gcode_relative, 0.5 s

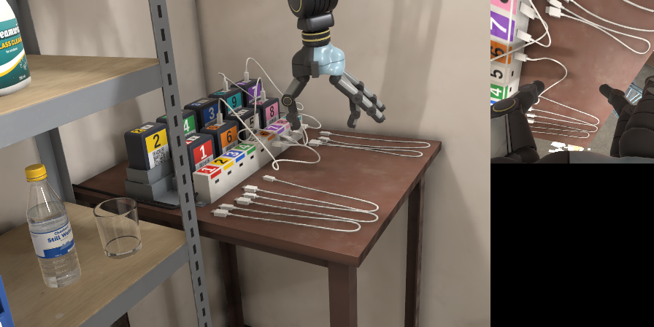R 546 -260 118, -2 -9 -100, -98 -20 4, 105, tips 0 -65 176, 30 125 156, 0 63 179, -30 125 157. Base. Camera 191 823 484, 43 -82 -37, -90 -43 -9

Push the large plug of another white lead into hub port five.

G91 G1 X5.9 Y34.7 Z10.4 A-1.9 B-4.9 C19.7 S74.4
M100 (thumb) 0.0 10.1 -0.4
M100 (middle) 0.0 -16.6 -7.1
